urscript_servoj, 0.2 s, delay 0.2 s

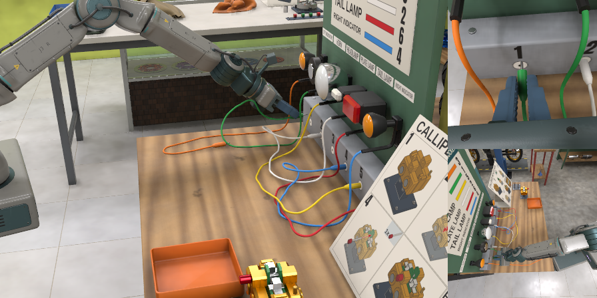R joints -8 55 -17 74 -48 4 -115, 860 -68 72, 76 -22 -61, -26 -97 2, 10. Torso joints 467. Camera 128 -1277 639, 36 83 -43, 91 -41 -3
servoj([-0.1350, 0.9587, -0.2892, 1.2836, -0.8315, 0.0618, -2.0036])
rq_move(231)
set_torso([0.467])

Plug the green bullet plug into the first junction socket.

servoj([-0.1285, 1.0212, -0.2960, 1.2274, -0.8284, 0.0512, -1.9930])
rq_move(255)
